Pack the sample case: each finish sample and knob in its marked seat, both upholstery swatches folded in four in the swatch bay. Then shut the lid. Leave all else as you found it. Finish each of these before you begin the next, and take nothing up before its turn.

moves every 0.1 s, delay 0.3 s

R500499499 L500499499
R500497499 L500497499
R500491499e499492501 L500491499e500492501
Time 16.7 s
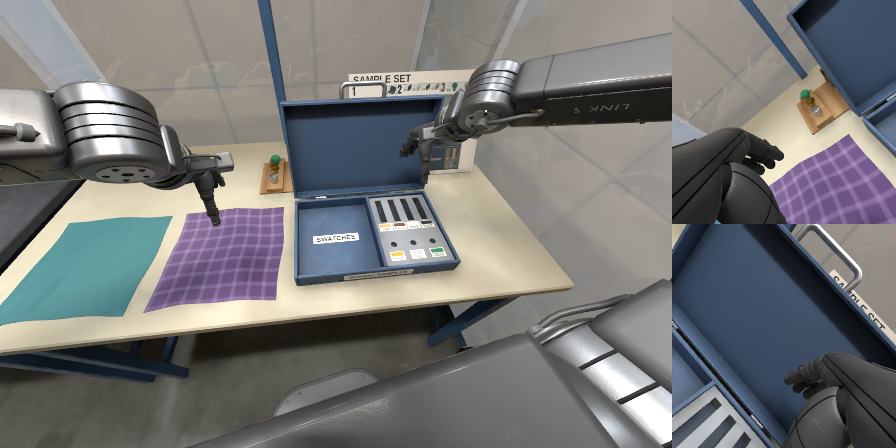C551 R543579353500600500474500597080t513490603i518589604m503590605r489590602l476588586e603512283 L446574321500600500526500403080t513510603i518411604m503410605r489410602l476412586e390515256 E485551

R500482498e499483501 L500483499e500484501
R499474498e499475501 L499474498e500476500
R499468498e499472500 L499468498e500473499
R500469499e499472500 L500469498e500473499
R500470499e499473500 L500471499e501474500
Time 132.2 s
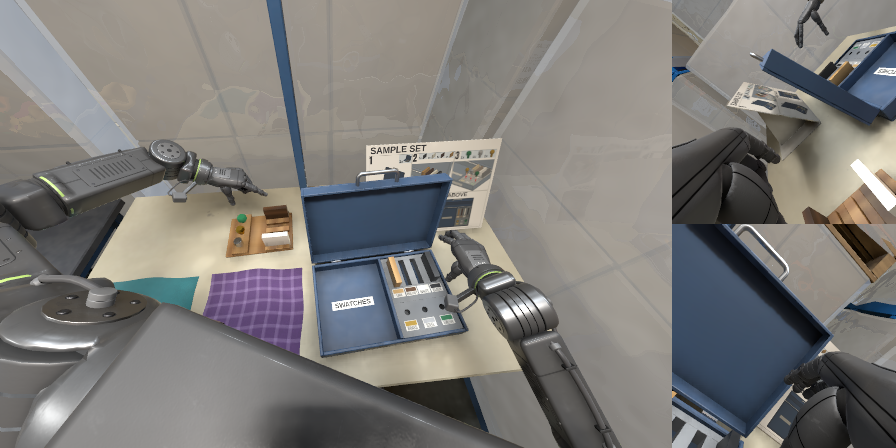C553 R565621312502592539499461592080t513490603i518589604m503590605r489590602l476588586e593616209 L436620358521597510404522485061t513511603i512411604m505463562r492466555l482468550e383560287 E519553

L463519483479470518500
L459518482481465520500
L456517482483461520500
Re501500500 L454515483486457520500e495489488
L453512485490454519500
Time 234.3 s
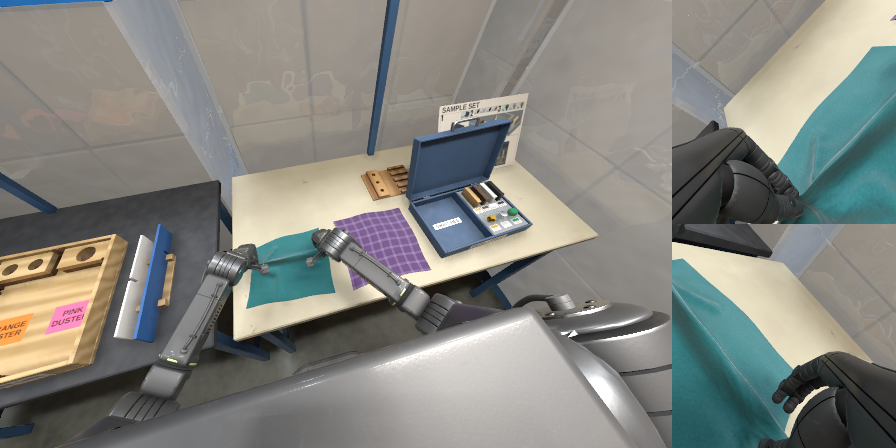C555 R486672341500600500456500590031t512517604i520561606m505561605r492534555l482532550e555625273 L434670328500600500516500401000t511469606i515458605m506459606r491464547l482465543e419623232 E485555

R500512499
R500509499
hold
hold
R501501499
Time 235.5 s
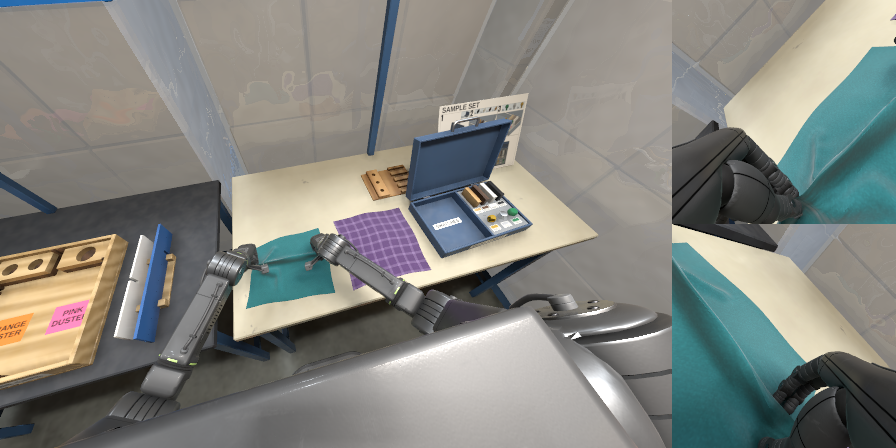C555 R484679342500600500456499590027t513519604i520559606m505559605r492534555l482532550e553625274 L434670328500600500516500401000t511469606i515458605m506459606r491464547l482465543e419623232 E485555

Rt500504500i499494500m500495500
Rt500504500i499493500m500495500
Rt500504500i500493500m500495500
Rt500504500i500493499m500495500
Rt500504500i500493499m500495500
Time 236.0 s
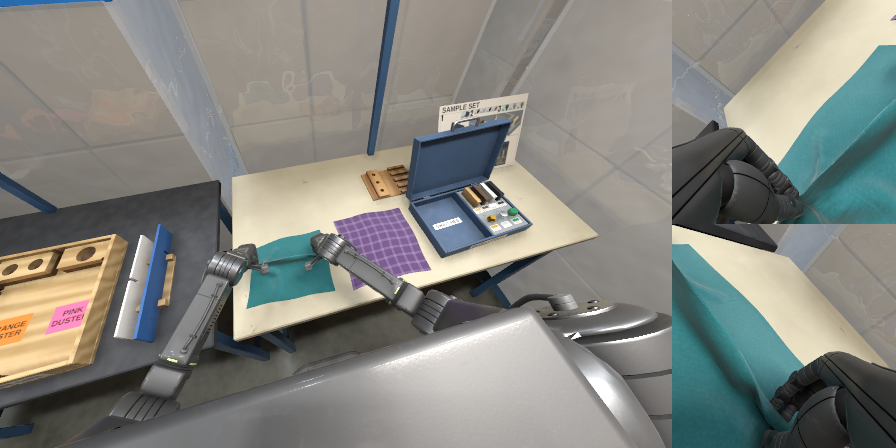C555 R484679342500600500456499590013t513525604i520550606m505551605r492534555l482532550e553625274 L434670328500600500516500401000t511469606i515458605m506459606r491464547l482465543e419623232 E485555

Rt500506500i500493499m500495500
Rm500494499
Rt500507499m500494499
Rt500503499m500494499
Rt500510497i498497499m500497498
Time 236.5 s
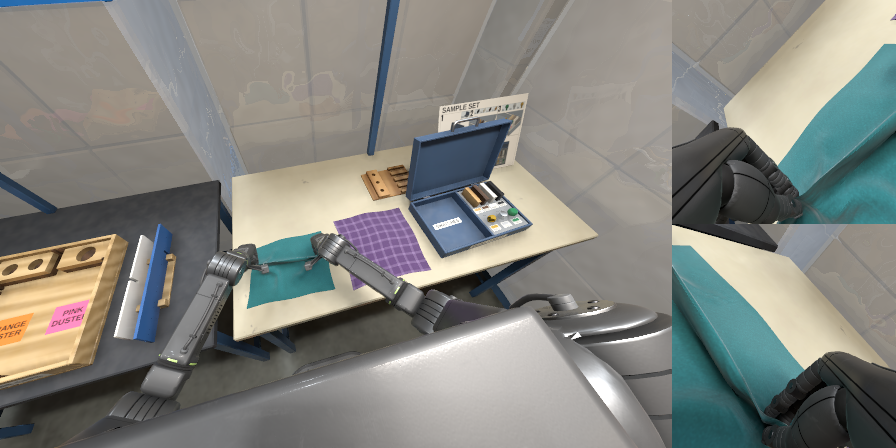C555 R484679342500600500456500590003t513527605i521542605m505544606r492534555l482532550e553625274 L434670328500600500516500401000t511469606i515458605m506459606r491464547l482465543e419623232 E485555

Rt501517494i497494497m499494496r500500498l501501498
Rt501524491i496491496m499492494
Rm499492495r500500497
R501498499l500500498
R502490498t501521492r500500498
R503480496r500500498l500500498
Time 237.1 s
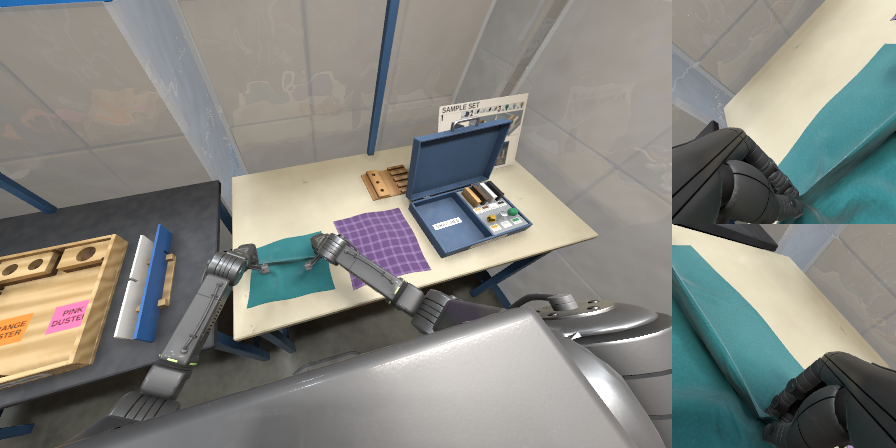C555 R484679342500600500456500590000t514529605i520541605m507542605r492534554l482533548e553625274 L434670328500600500516500401000t511469606i515458605m506459606r491464547l482465543e419623232 E485555

R503472495r500500498l500500498
R503473495r500500498
R502482496r500500498l500501498
Rr500500498
hold
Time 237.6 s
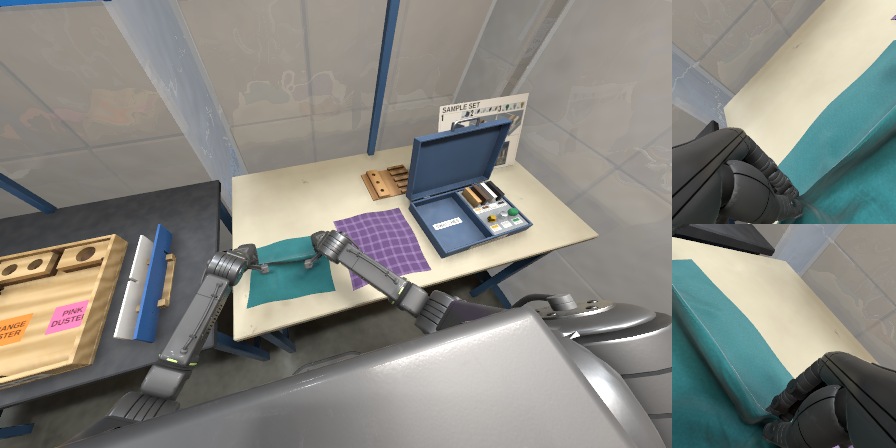C555 R485673340500600500456500590000t514530605i520541605m506542605r492534551l482533545e555625273 L434670328500600500516500401000t511469606i515458605m506459606r491464547l482465543e419623231 E485555

Rr499501499l500501499
hold
R501498500r500501499 L500498499
R500484499504499501500r500501499 L500485500504500501500
R500466499509498502500 L499467501509500502500
R499450501514497503500r500501499 L499450504514501503500
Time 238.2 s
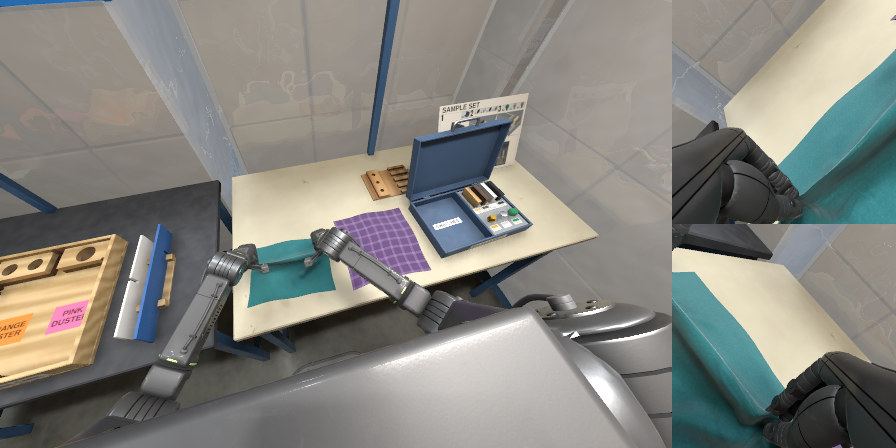C555 R485670340500600500456500590000t514530605i520542605m506542605r491535548l482535543e556625273 L434670328500600500516500401000t511469606i515458605m506459606r491464547l482465543e419623231 E485555

R499441505517498504500e512497503 L499441506517501504500
R497439513519498504500 L497439513519501505500
R496441521519498504500 L495441521519500505500e493496507
R493455530517498503500 L493455531517500504500
R492472537513498502500 L492472537513501503500
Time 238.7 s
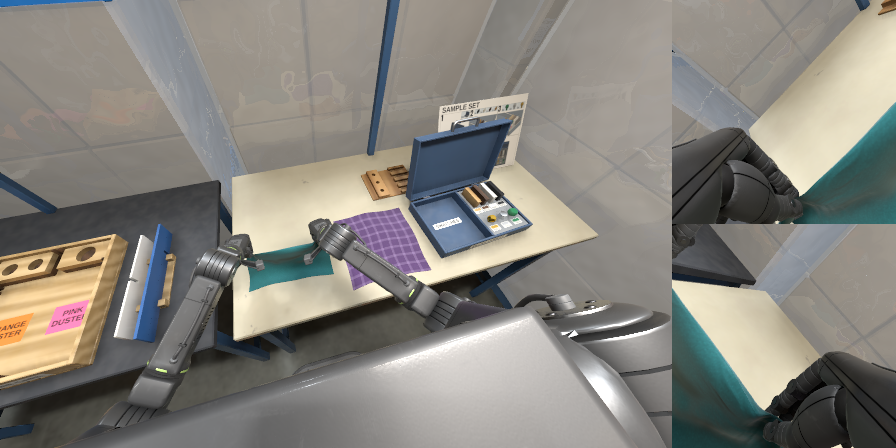C555 R485653342496599517453483587000t514531605i520541605m506541605r492536547l482535543e560624273 L433653330496599516514517402000t511469606i515458605m506459606r491464547l482465543e417623229 E485555

R493493529508498501500 L494494529508501502500
R497509514504498501500 L497510513
R503520488502498500500 L503520487
R509526464501498500500 L508525464
R513528447501498500500 L512527447
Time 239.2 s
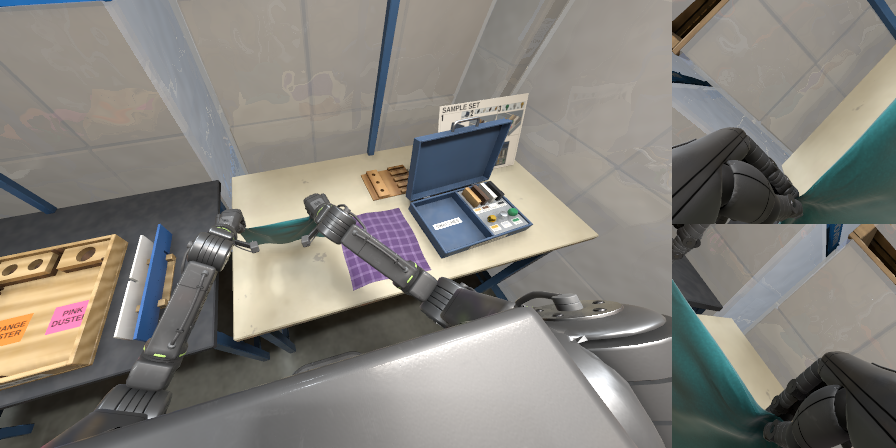C555 R482639355492593535452465580000t513531605i520541605m506541604r492536547l482535543e559622279 L430640343492593535512536408000t511469606i515458605m506459606r491464547l482465543e416621234 E485555

R515529440501498499500 L514529440501501500500
R514532439500498499500e524506453 L515532439500501500500
R514535440498498499500 L515535441498501500500
R514539443496498498500 L514539443496500500500
R513541445494498498500 L513541445493500499500e511492456
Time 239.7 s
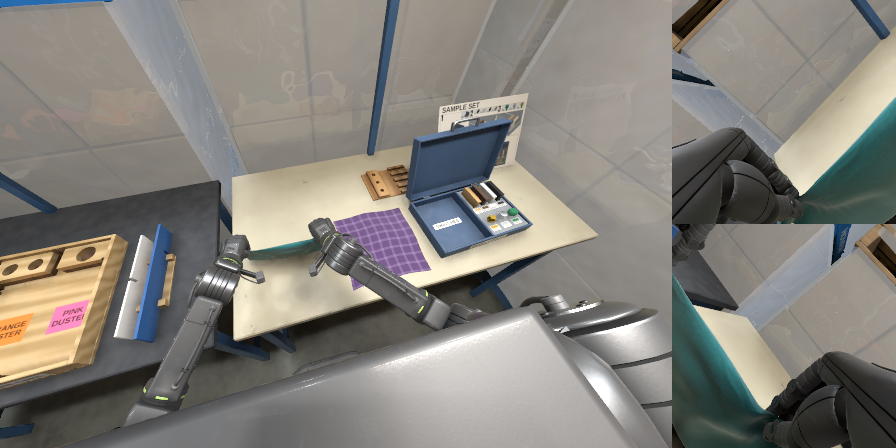C555 R486650338492593537449464578000t513531605i520541605m506541604r492536547l482535543e565625267 L434651327492593537512538408000t511469606i515458605m506459606r491464547l482465543e419624219 E485555

R512541451492498497500 L512541450492501498500
R510540457492498497500 L510539457491501498500
R508532468493498498500 L508532468493501499500
R505523479495498498500 L505523479495500499500
R503513489 L503513489497500499500
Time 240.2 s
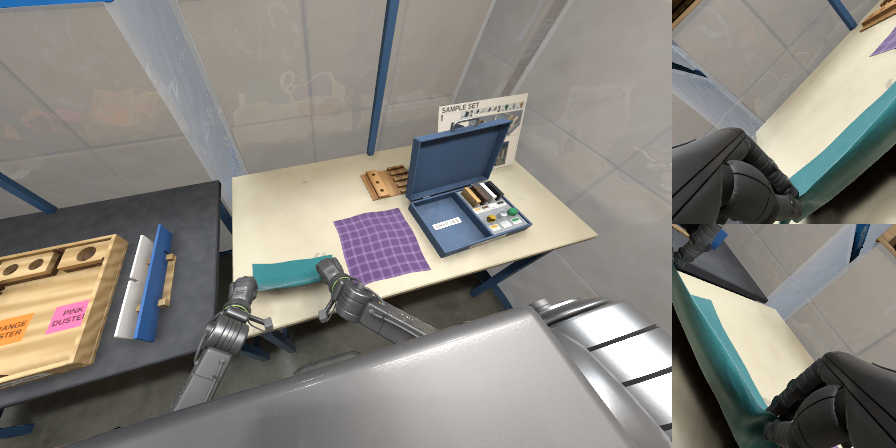C555 R491668315493595530446471579000t513531605i520541605m506541604r492536547l482535543e572625249 L439668303493595530511530405000t511469606i515458605m506459606r491464547l482465543e424622198 E485555

R501506495498499499500
hold
hold
R501499500
R501499500
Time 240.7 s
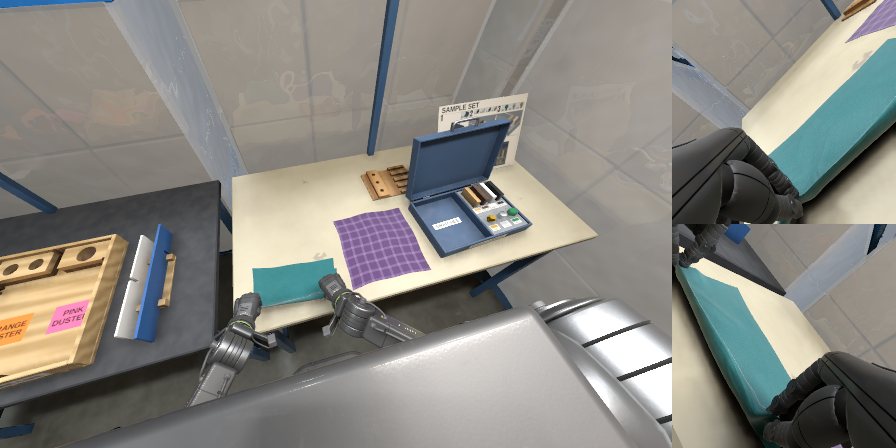C555 R493676307495597524444477579000t513531605i520541605m506541604r492536547l482535543e574625244 L441676296495597524511525404000t511469606i515458605m506459606r491464547l482465543e426620193 E485555

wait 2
Rt501518493i497492497m498494497 Lt503478491i502511496m499508495
R500499500t500506497i500502500m499504500r500500502l501499502 Lt502491496i504503499m500497499r500500501l501501502
R500498500t499490500i501517501m500518501r500499503l501497503 L500499500t501510499i503489501m501483500r500501505l501501504
Rt500482500i501522501m501524501r500498507l501498506 L500498499t500519499i502474501m499477500r500502507l501502506
R500498499t500480500i500521499m500521500r500499504 Lt500522499i501476500m499479500
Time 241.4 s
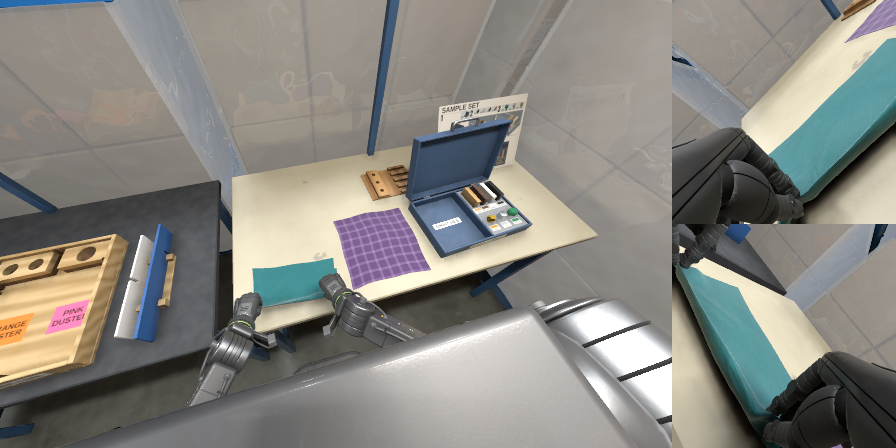C555 R493676307495597524444478579000t513531605i520542606m505541604r492536547l482535543e574625244 L441676296495597524511524404000t512469606i517459605m507459606r491464547l482465543e426620193 E485555

R501497499t500488500i499513499m500511500l500500503 L501496499t500513500i501484499r500501504l500501503
R501490499i499506499r500500502 L501487500t500504500i500495499
R500481500l500500501 L501477500499501500500l500500501
R499469502500498500500e509498512 L501467500499505501500
R497463504499494500500r500500501 L503464500498510501500
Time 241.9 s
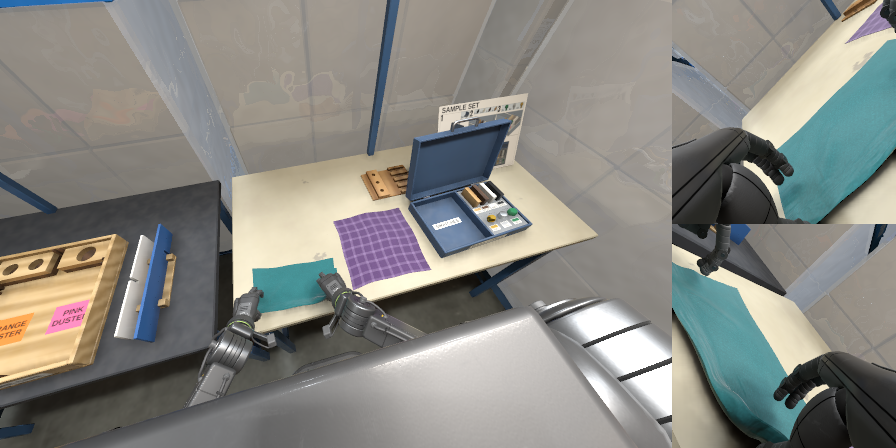C555 R493675307495597524444478579041t513512604i520566606m505567605r492534553l482533549e574625244 L441675296495597524511525404042t513489605i520434606m506434605r491466555l482468549e426620193 E485555

R494470510498489499500 L505473500498515502500
R492483514498485497500 L506486500497519502500
R490494517497483497500 L506495500496521502500
R490498518497482497500 L506499501496522502500
R490499518497481497500 L506499501496522501500
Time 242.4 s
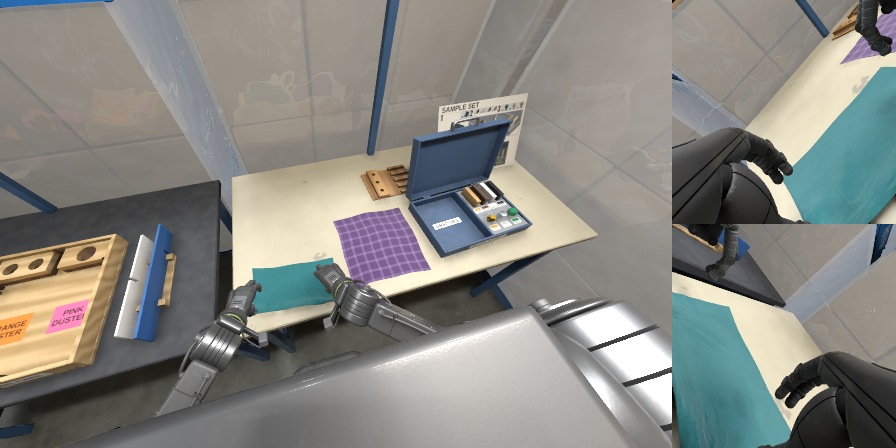C555 R491662309494597522437479575043t513511605i520567605m505567605r492534555l482533550e578624251 L443663296496597522499522403042t513488605i520433605m506433605r491466555l482467550e416617194 E485555

R490499518497481497500 L506499500497523501500
R490499518497481497500 L505499500496523501500
R490499517497481498500 L506499500496522502500
R490499517497481498500 L506499500496522502500
R490498517497482498500 L506499500497522502500
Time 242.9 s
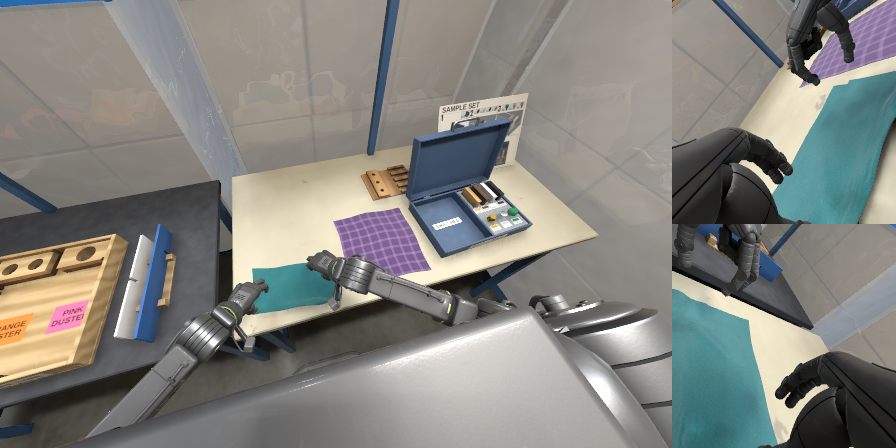C555 R487662317494598516418486555043t513511605i520567605m505567605r492534555l482533550e579620269 L446662296500598518466517407042t513488605i520433605m506433605r491466555l482467550e400610203 E485555

R490498518497482497500 L506499500497522501500
R490498518497482497500 L506499500496522501500
R489499517497481497500 L507499500496522501500
R488499515497481497500 L508500501496522502500
R484500511497481498500 L512501503497523502500
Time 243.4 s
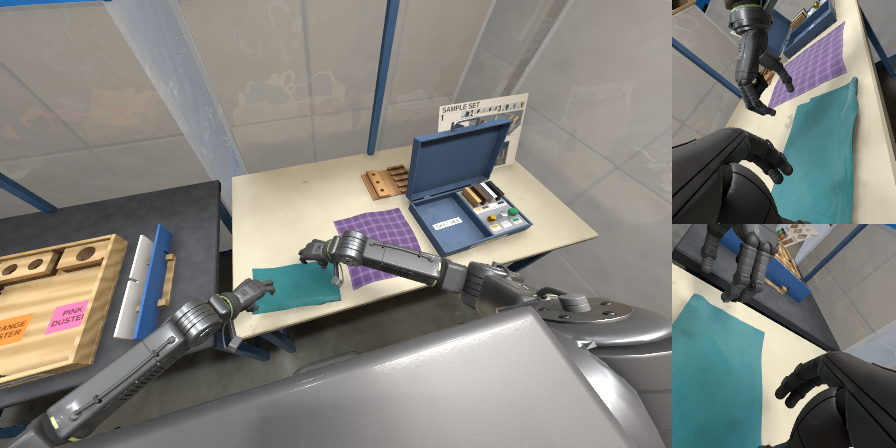C555 R482662324494599510405491531043t513511605i520567605m505567605r492534555l482533550e577613286 L448662296502599512437511423042t513488605i520433605m506433605r491466555l482467550e389602215 E485555

R480502506497482498500 L517502505497523502500
R475505499497482498500 L524505507496522502500
R471507494497482497500 L530507509496522502500
R469508491498483497500 L532508510496521502500
R471507489498484498500 L532508510497520501500
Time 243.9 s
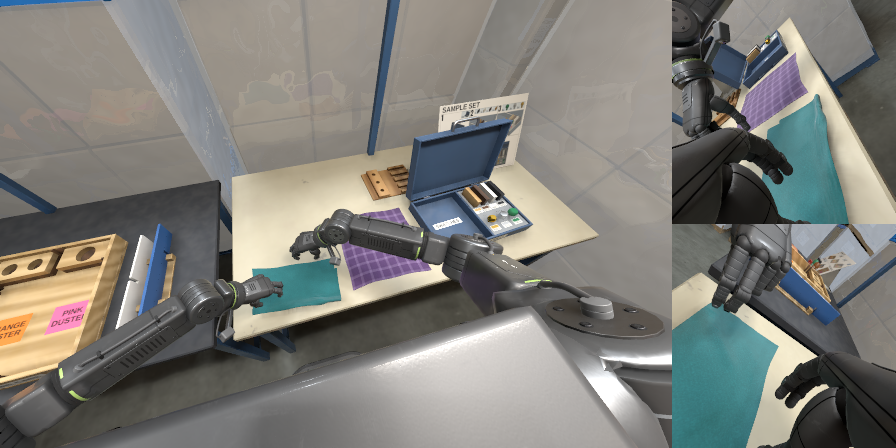C555 R475662329496600504400496504043t513511605i520567605m505567605r492534555l482533550e568606299 L453663297502600506415505447042t513488605i520433605m506433605r491466555l482467550e386598228 E485555

R476506491499487498500 L526506508498516501500
R483504492499491499500 L520504506498512501500
hold
R497500497500498500500 L506500501
hold
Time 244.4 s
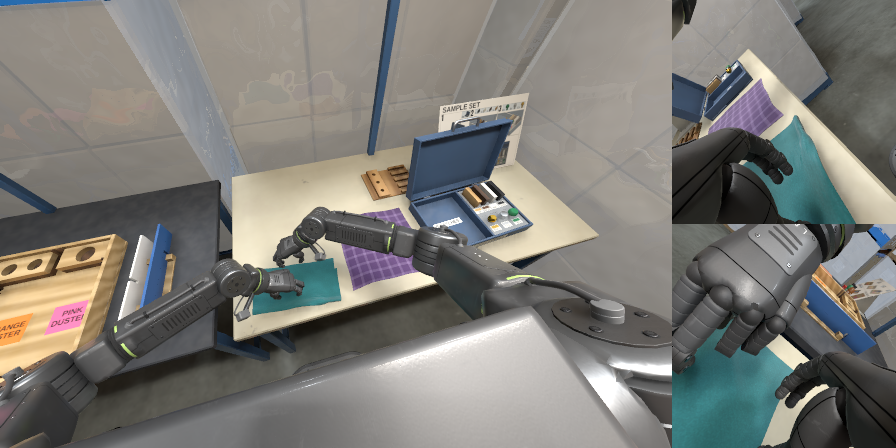C555 R463666326500600501402500480043t513511605i520567605m505567605r492534555l482533550e553606303 L465666301500600501404501474042t513488605i520433605m506433605r491466555l482467550e393603243 E485555

hold
hold
R502512499500502500500 L501512497500502500500
R504524499500504500500 L501523495500504500500
R505530499500505500500 L502529494500505500500
R504528500500504500500 L501528495501504500500
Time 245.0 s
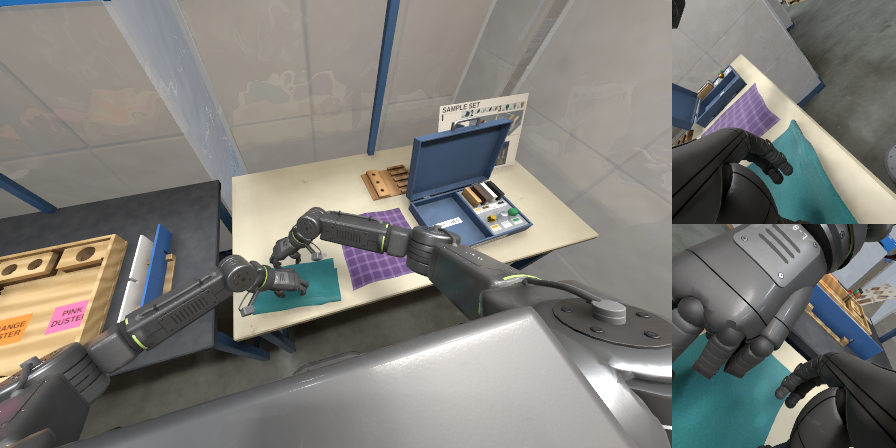C555 R461666325500600500403500477043t513511605i520567605m505567605r492534555l482533550e549606303 L467667301500600500403500477042t513488605i520433605m506433605r491466555l482467550e396604246 E485555

R503523499 L501524497
R501518499 L501519498
R501511499 L500511499
R501505499
Rt500501500 L500504499m499500500
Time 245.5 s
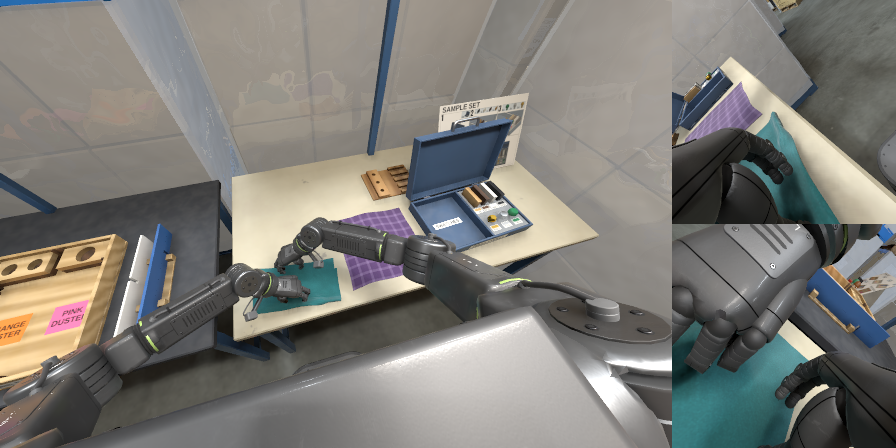C555 R463677325500600500402500483043t513511605i520567605m505567605r492534555l482533550e547609300 L467677300500600500402500483042t513488605i520433605m506433605r491466555l482467550e399607246 E485555

Li501500500
hold
Rm500499500
Rt500505500i500495500m500495500 Lt500495500i500505500m500504500
hold
Rm500495500 Lm500504500
Rt500505500i500495500m500495500 Lt500495500i500505500m500504500
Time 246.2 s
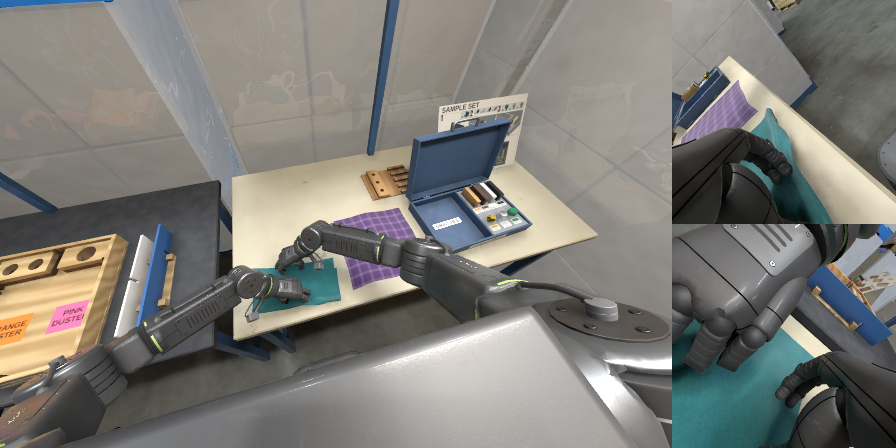C555 R462679326500600500401500483043t512511605i520567605m505567605r492534555l482533550e546610300 L467679301500600501402500483042t513489605i520434605m505434605r491466555l482467550e400608247 E485555

Ri500495500m500495500 Lm500504500
Rt500505500i500495500m500495500 Lt500495500i500505500m500504500
Rt500505500i500495500m500495500 Lt500494500i500505500m500504500
Rt500505500i500495500m500495500 Lm500504500
Rt500506500i500495500m500494500 Lt501493499i500504500m500504500
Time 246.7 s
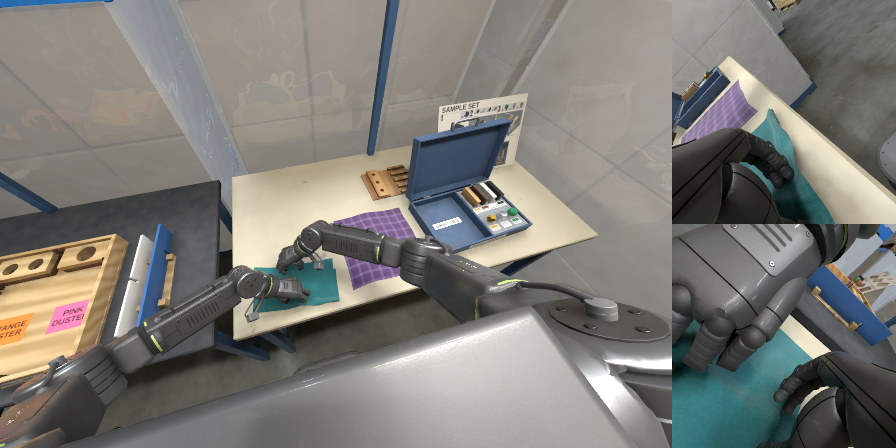C555 R462679326500600500401500483033t512515605i520562605m505559605r492534555l482533550e546610300 L467679301500600501401500483035t512487605i520439605m505439605r491466555l482467550e400608247 E485555

Rt500506500i500495500m500494500 Li500504500m500504500
Rt500506500i500495500m500494500 Lt501494500i500504500m500504500
Rt500507500i500495500m500494500 Lt500495500i500504500m500504500
Rt500507500i500495500m500494500 Lt500495500i500504500m500504500
Rt500508499i500495500m500494499 Lt500494500i500504500m500504500
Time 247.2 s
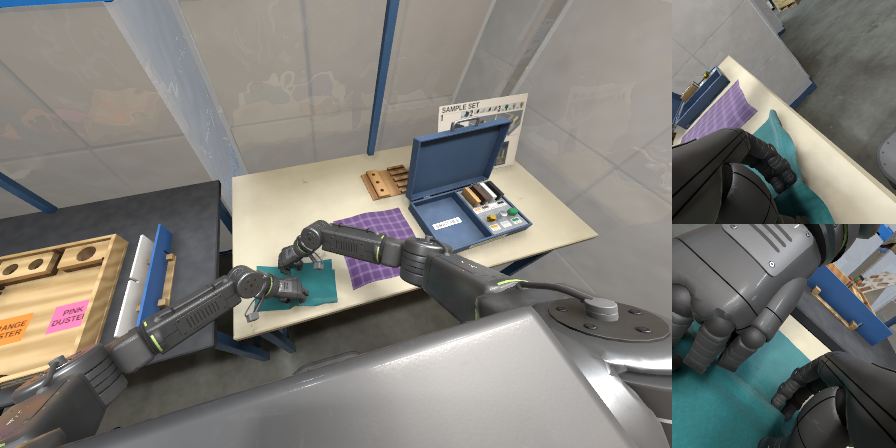C555 R462679326500600500401500483022t512519605i520555605m505552606r492534555l482533550e546610300 L467679301500600501401500483025t512483604i519445605m505445605r491466555l482467550e400608247 E485555

Rt500508499i500495500m500494499 Li500504500m500504500
Rt500508499i500494500m500494499 Lt500494500i501504500m500504500
Ri500494500m500495500 Lt501494500i501504500m500505500
Rt500503499m500498500 Lt501493500i500504500m500505500
Rt501511497i499494498m499496498 Lt501499499i500504500m500505500
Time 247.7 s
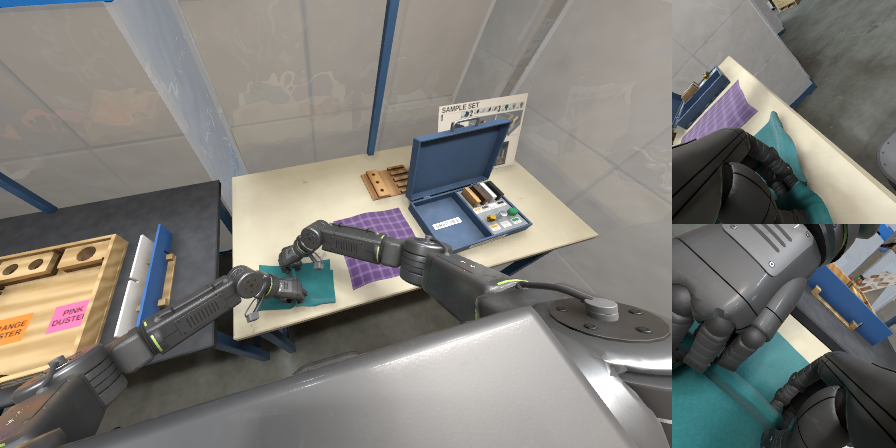C555 R462679326500600500401500483008t513525605i520548606m505543605r492534555l482533550e546610300 L467679301500600501401500483015t512478605i519451605m505451605r491466555l482467550e400608247 E485555

Rt502519494i498491496m499493496r500500498l500500498 Li500505500m500505500
Rt502524492i497489495m499491495 Lm500501499
Rr500500498l501500498 Lt500497500i500505499
Rm498492495r500500498l501500498 Lt501493499i499502499m499503499
Rr500500498 Lt501486497i498504498m499506498r500499498l500499498
